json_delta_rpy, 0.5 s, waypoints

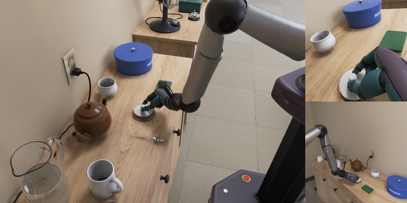R 436 -430 39, 64 -40 -66, -53 -85 0, 7, tips 16 32 124, 16 61 126, 7 46 63, -10 43 56, -22 42 51. Camera 821 297 750, -39 -66 -64, -86 50 0

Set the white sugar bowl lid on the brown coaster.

{"arm": {"position": {"x": 0.0, "y": -0.1, "z": -2.3}, "grip": 0.29, "thumb": {"thumb_x": -1.1, "thumb_y": -14.8, "thumb_z": 0.1}, "index": {"index_x": -1.0, "index_y": 14.7, "index_z": 0.0}, "middle": {"middle_x": 0.0, "middle_y": -2.5, "middle_z": 4.5}, "ring": {"ring_x": 0.0, "ring_y": -1.5, "ring_z": 3.5}, "little": {"little_x": 0.5, "little_y": -1.5, "little_z": 3.0}}}
